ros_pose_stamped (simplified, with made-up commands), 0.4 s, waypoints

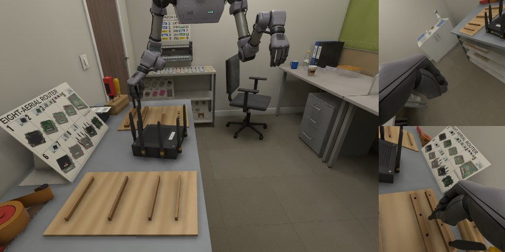R 309 -403 998, -1 0 -100, 56 -83 0, 4, tips 15 37 124, 21 56 126, 5 56 125, -12 42 56, -28 39 51. L 467 281 1167, 1 0 -100, -97 25 -1, 0, tips 14 -38 124, 21 -48 125, 5 -49 125, -11 -51 122, -29 -52 109. Base. Camera 1394 -258 1366, -88 11 -47, 14 99 -3
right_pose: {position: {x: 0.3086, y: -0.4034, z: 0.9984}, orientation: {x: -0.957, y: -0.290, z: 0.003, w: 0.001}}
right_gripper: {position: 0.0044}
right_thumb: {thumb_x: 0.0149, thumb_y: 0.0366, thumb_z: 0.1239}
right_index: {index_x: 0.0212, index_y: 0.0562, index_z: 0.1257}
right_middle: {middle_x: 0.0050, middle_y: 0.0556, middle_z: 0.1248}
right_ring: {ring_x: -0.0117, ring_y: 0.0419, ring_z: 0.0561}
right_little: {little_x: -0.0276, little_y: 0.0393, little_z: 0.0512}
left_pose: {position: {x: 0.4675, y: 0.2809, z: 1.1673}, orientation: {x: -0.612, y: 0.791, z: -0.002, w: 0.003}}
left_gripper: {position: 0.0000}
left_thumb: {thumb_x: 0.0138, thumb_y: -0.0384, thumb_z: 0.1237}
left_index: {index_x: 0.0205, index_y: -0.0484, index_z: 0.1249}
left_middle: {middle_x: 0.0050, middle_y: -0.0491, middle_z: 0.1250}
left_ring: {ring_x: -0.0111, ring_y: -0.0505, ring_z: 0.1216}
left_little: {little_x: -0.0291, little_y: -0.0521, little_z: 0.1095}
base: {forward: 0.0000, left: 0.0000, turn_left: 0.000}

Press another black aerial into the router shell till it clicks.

right_pose: {position: {x: 0.3674, y: -0.3486, z: 1.0104}, orientation: {x: -0.800, y: -0.600, z: 0.000, w: -0.001}}
right_gripper: {position: 0.0000}
right_thumb: {thumb_x: 0.0198, thumb_y: 0.0703, thumb_z: 0.1063}
right_index: {index_x: 0.0197, index_y: 0.0367, index_z: 0.1168}
right_middle: {middle_x: 0.0050, middle_y: 0.0400, middle_z: 0.1160}
right_ring: {ring_x: -0.0116, ring_y: 0.0419, ring_z: 0.0560}
right_little: {little_x: -0.0273, little_y: 0.0394, little_z: 0.0512}
left_pose: {position: {x: 0.4679, y: 0.2804, z: 1.1674}, orientation: {x: -0.611, y: 0.791, z: -0.003, w: 0.003}}
left_thumb: {thumb_x: 0.0146, thumb_y: -0.0415, thumb_z: 0.1227}
left_index: {index_x: 0.0205, index_y: -0.0512, index_z: 0.1248}
left_middle: {middle_x: 0.0050, middle_y: -0.0485, middle_z: 0.1244}
left_ring: {ring_x: -0.0116, ring_y: -0.0512, ring_z: 0.1216}
left_little: {little_x: -0.0291, little_y: -0.0519, little_z: 0.1095}
base: {forward: 0.0001, left: 0.0000, turn_left: 0.000}
